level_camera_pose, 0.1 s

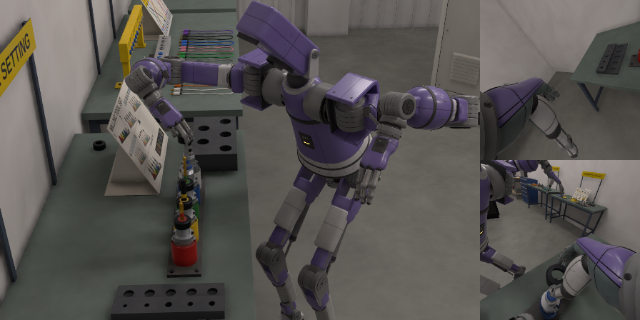R -191 945 1786, 33 92 21, 53 1 -85, 43, tips 16 19 124, 24 76 125, 6 76 125, -10 43 55. L 322 895 1391, 0 100 0, 55 0 83, 96, tips 15 12 123, 21 -106 124, 4 -106 125, -13 -107 122. Base. Camera 1217, -1 50 86, 100 1 0
R452736697533592521553501415043t500500500i500500500m500500500r500500500 L581724598500600500555500583096t500500500i500500500m500500500r500500500 B500500500

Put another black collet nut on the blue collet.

R452741697533592521553501415028t502519496i499491499m500491498r500499500
